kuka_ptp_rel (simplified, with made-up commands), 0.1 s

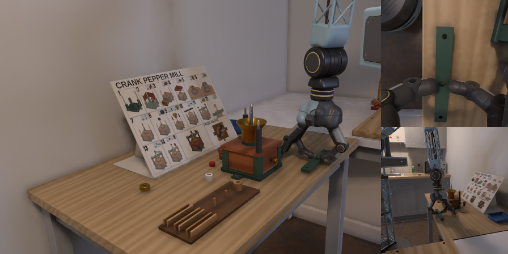R joints -9 57 3 116 -9 5 -30, 594 120 836, 2 4 -100, 65 76 4, 16, tips 0 -23 159, 30 99 174, 0 16 161, -30 106 171. Torso joints 692. Base. Camera -302 478 1212, 96 0 -28, -2 -100 -6

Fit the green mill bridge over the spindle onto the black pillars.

PTP_REL {A1 -0.24, A2 -1.16, A3 -0.13, A4 0.60, A5 -0.20, A6 0.49, A7 -0.11}
GRIP(1.2)
SET_index({index_x 0.0, index_y -2.5, index_z 1.4})
SET_ring({ring_x 0.0, ring_y -2.0, ring_z 1.0})
